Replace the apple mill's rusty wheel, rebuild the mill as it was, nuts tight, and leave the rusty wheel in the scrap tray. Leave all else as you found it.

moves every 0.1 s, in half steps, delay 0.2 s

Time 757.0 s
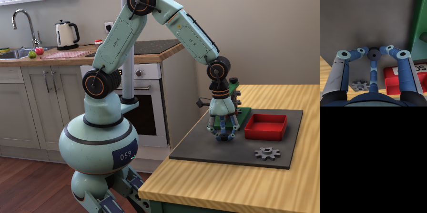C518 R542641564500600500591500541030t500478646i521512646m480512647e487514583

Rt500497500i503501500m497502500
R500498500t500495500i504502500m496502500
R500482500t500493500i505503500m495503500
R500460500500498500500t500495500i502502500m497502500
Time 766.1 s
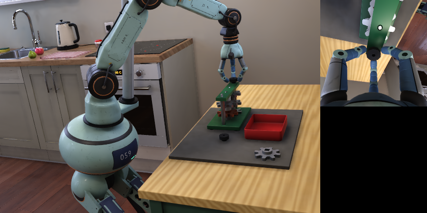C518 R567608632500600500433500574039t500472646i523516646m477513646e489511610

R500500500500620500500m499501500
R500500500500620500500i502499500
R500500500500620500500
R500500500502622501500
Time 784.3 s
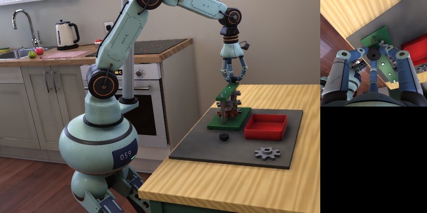C518 R567607632500600500520500402030t500478647i520512646m480511646e489511610

R500498500500380500500
R500500500500380500500
R500498500500380500500
R500498500500380500500
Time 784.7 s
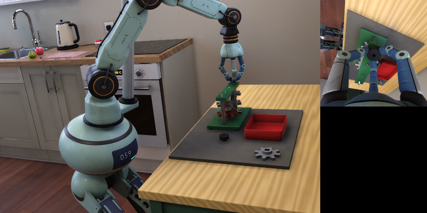C518 R566607632500600500589500454030t500478647i520512647m480511646e489511610

R500500500500378500500i485489492
R500498500500380500500
R500498500500380500500
R500500500500380500500
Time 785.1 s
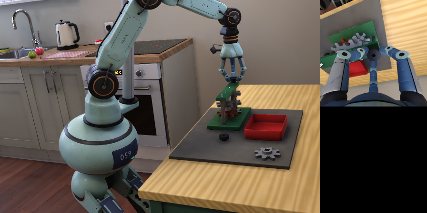C518 R566607632500600500591500542030t500478647i520512647m480511646e489511610

R500498500500382500500
R499498502500380500500
R499500502500380500500
R498498499500380500500
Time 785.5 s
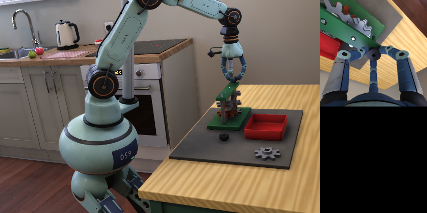C518 R567607632500600500524500597030t500478647i520511647m480511646e489511610

R498498499500380500500
R497498501501380498500
R497498501501380498500
R498498499500380500500
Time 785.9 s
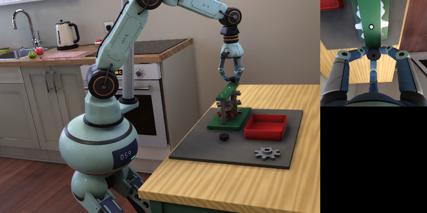C518 R567607632499600500440500580030t500478647i520511647m479511646e489511610

R500498500500386500500m516493492
R500500500500428500500
hold
R498498499500496500500t500511495i487492493m513494494
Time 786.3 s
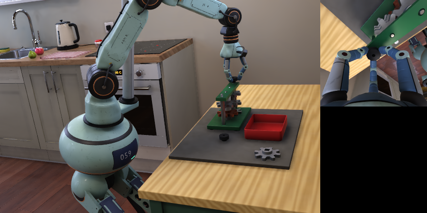C518 R567607632500600500400500504030t500478647i520511647m480511646e489511610

Rt500509496i489493495m511495496
hold
Rt500508497i491494496m509496496
Rt500503499i497498499m503499499
R500500500500498500500t500499500i501501500m499500500
Rt500497500i503502500m498502500
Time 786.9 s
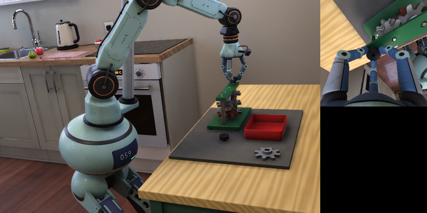C518 R567607632500600500400500493030t500477647i520511647m479512647e489511610

R500500500500506500500t500495500i504502500m496503500
R500500500500546500500t500494500i505503500m495503500
R500500500500590500500t500496500i503502500m497502500
R500500500500610500500
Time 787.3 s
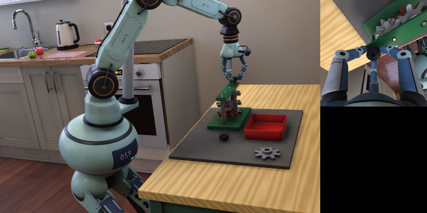C518 R567607632500600500400500499039t500473647i523513647m476514647e489511610

R500500500500612500500
R500500500500612500500t500501500
R500500500499614502500
R500500500501614503500
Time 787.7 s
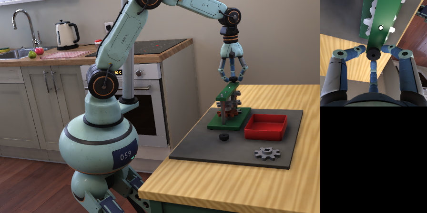C518 R566607632500600500430500571044t500470647i525515647m474515647e489511610

R500500500500612500500
R500500500500612500500
R499500502500614500500
R500500500500614500500
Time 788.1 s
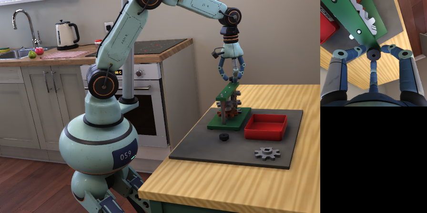C518 R566607632500600500507500600043t500471647i525515647m474515647e489511610

R500500500500612500500
R500500500500614500500
R500500500500616500500
R500500500502614501500
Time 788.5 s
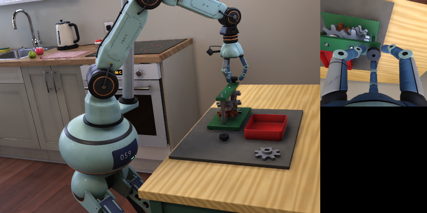C518 R566607632500600500580500561043t500471647i525515647m474515647e489511610

R500500500502612501500
R501500498500614500500
R500500500500606500500
R500500500500566500500
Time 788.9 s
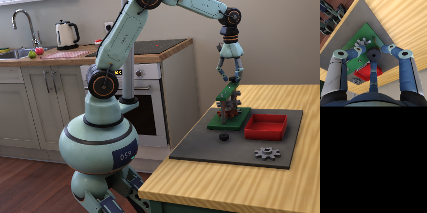C518 R566607632500600500598500479043t500471647i525515647m474515647e489511610

R500500500500524500500
hold
hold
Rt500506500i495497500m505497500
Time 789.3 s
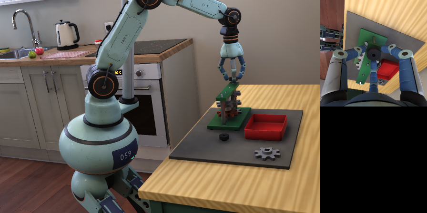C518 R566607632500600500581500442043t500471647i525515647m474515647e489511610

R500500500500502500500
Rt500506500i495497500m505497500
Rt500506500i495497500m505497500
Rt500501500i499500500m505497500
R500500500500492500500t500505497i494496497m506497497
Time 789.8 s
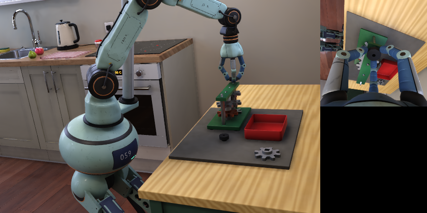C518 R566607632500600500581500441034t500476647i522512647m478513647e489511610

R500500500500454500500t500509495i488493494m511494494
R500500500500412500500t500510496
R500498500500390500500i488493494m512494494
R500498500500386500500t500511496i487492494m513493494
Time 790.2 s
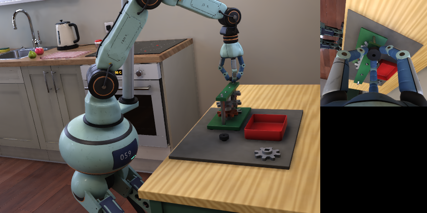C518 R566607632500600500588500453031t500478647i521512647m480511647e489511610

R500498500500388500500t500512495i485491493m515492493
R500498500500388500500
R502496501500388500500m516492493
R500496500500386500500
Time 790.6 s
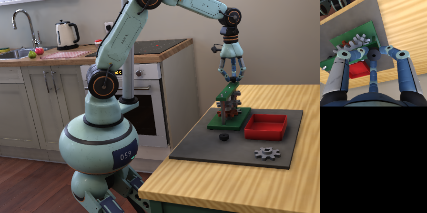C518 R566607632500600500594500533030t500478646i520512646m480511646e489511610

R500496500501386498500
R500496500501386498500
R499496502500386500500
R499496502500388500500
